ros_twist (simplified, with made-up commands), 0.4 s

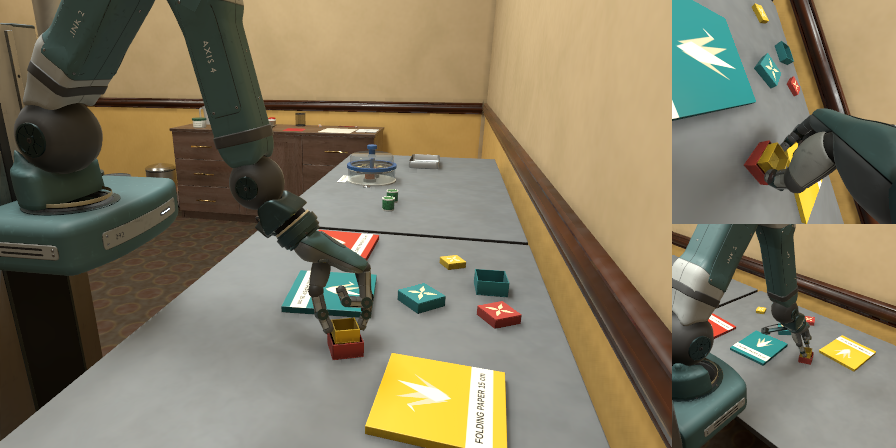R 501 -33 824, 12 -32 -94, 94 35 0, 20, tips 15 22 124, 15 71 126, 6 43 72. Camera 598 -638 1175, -17 93 -31, 98 18 0

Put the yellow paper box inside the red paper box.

twist: {linear: {x: 0.000, y: 0.000, z: -0.016}, angular: {x: 0.00, y: 0.00, z: 0.00}}
gripper: {position: 0.018}
thumb: {thumb_x: 0.000, thumb_y: 0.000, thumb_z: 0.000}
index: {index_x: 0.000, index_y: 0.000, index_z: 0.000}
middle: {middle_x: 0.000, middle_y: 0.000, middle_z: 0.000}
